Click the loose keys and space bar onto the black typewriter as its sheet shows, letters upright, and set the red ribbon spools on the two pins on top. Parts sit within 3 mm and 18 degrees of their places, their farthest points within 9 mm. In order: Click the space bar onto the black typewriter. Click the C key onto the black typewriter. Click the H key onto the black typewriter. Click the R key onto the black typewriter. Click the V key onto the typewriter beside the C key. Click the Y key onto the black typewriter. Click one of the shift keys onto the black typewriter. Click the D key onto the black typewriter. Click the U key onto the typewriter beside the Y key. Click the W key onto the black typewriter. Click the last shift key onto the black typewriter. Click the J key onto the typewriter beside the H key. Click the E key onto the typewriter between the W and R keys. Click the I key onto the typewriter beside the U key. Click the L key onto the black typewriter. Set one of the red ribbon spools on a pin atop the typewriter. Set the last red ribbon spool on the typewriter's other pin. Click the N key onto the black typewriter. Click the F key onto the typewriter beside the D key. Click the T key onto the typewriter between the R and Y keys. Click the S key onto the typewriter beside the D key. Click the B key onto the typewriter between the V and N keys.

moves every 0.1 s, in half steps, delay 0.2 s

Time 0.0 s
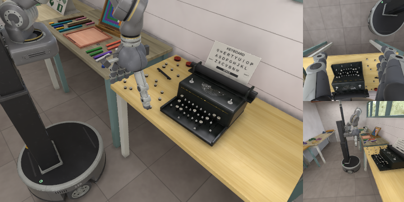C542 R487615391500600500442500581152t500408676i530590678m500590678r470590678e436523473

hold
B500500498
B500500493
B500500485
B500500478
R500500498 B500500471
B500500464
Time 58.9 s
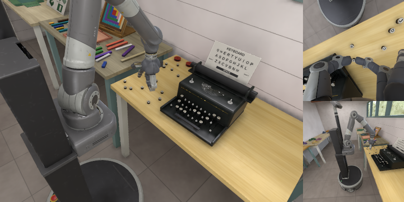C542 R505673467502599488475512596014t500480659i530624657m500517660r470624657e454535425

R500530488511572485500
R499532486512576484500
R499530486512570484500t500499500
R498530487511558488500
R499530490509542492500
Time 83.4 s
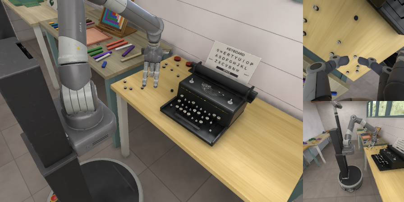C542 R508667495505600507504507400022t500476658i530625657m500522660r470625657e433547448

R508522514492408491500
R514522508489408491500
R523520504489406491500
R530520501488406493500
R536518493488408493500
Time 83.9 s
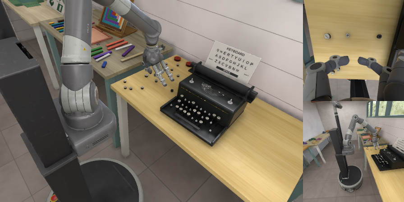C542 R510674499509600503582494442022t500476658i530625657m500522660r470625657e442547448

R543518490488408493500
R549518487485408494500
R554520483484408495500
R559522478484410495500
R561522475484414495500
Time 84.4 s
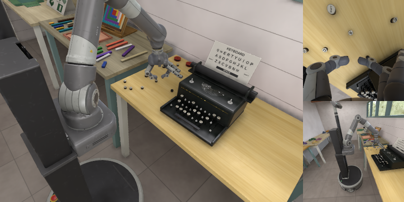C542 R522679497514599500595487530022t500476658i530625657m500522660r470625657e456548447

R555522476486424496500
R548522481488438497500
R536522486492456498500
R524522491494470499500
R513516494496484500500
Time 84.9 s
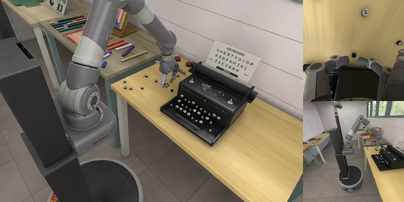C542 R536685491517599498554493584022t500476658i530625657m500522660r470625657e467551446

R505512496
R501514498501500498500
R500518500
R499518502
R500516500
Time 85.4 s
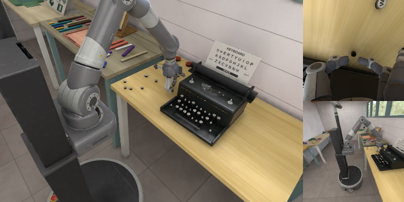C542 R540690490518598497541495591022t500476658i530625657m500522660r470625657e471553447

R500512500
R498508499
R498504499
hold
hold
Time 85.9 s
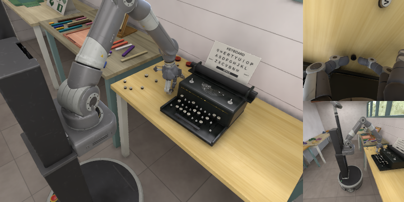C542 R540694490518598497541495591022t500476658i530625657m500522660r470625657e472555449

Rt500506500m500495500
hold
Rt500506500m500495500
Rt500504500m500495500
Rt500503500m500495500
Rt500503500m500495500
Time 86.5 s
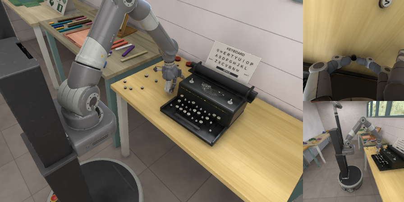C542 R540694490518598498541495591012t500482658i530625657m500517660r470625657e472555449

Rt500499499m500499499
Rt500500498i500497503m500497497r500497502
Ri500494505r500495504
Rt500503499i500494505m500496499r500495505
Ri500495504m500497500r500492506
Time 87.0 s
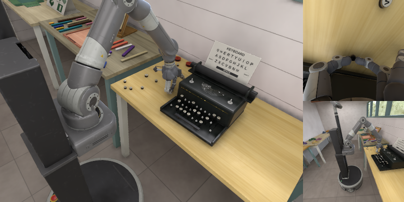C542 R540694490518598498541495591009t500482658i530624658m500514660r470623659e472555449

Ri500494504r500492506
Ri500494504m500496498
R500496500t500502499i500494504r500496503
R498484499502500501500
R495474497507502504500
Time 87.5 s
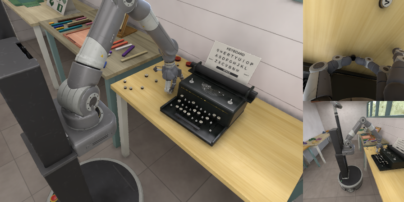C542 R540693490518598498541495591008t500483658i530613666m500514661r470613666e472555449

R485468494516508509500
R474468492524512511500
R467478490530514515500
R465488489533516519500
R468494488534516522500e531480435
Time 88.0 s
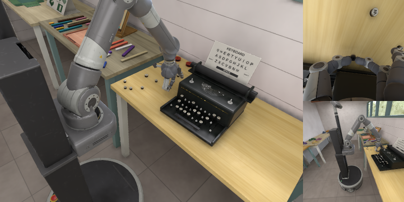C542 R534686489510599513549483585008t500483658i530612667m500514661r470611668e474547435

R467498490533516523500e528486444
R465500489533516523500e530494448
R468502488533516523500e536498449
R469504489532514525500e545506450
R468506491531514527500
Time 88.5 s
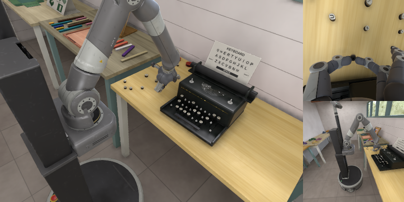C542 R524685486496591542566471569008t500483658i530611667m500514661r470611668e482543420

R467508490532514528500
R465508489532512528500
R466508492530512529500
R466512492529510530500
R470514492526508527500
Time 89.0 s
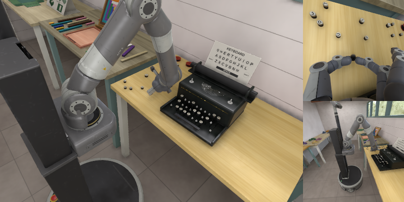C542 R514687484482572566581473552008t500483658i530611667m500514661r470611668e496548407

R474518492520508521500
R480522495514504515500
R488522497510502510500
R494518499505502507500
R498512499
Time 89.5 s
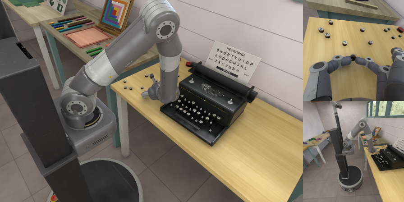C542 R508691483475557578588480543008t500483658i530611667m500514661r470611668e507557402

hold
hold
Ri500499501r500499500
R500496500t500501499m500498499
R500484500t500499500i500500499m500501500r500501500
R500472500497500498500t500498500i500500499m500502500r500501500
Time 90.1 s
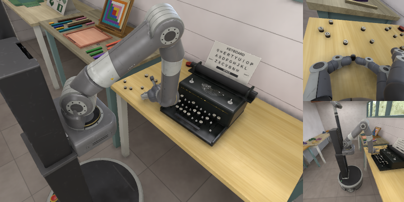C542 R508693483474555579589481542008t500483658i530611667m500514661r470611668e511561401

R500462500487500495500t500497500i500501499m500504500
R497458501476500493500t500491500i500506496m500510500r500505496
R496466500470498492500t500486500i500508495m500515499r500509493
R499476502467498490500i500508494r500510492
R502482501463500488500i500508494m500507500r500508493
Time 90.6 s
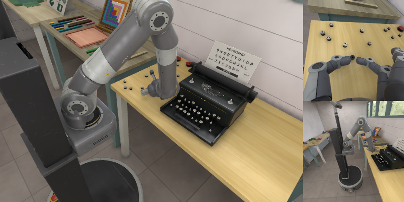C542 R507684483476566572588483544020t500477658i530614665m500521661r470614666e494547405

R499486502464500486500i500506495r500505495
R498490503464500486500r500503497
R501494503463500488500i500502498r500502498
R501494503465500489500
R499496502465498489500
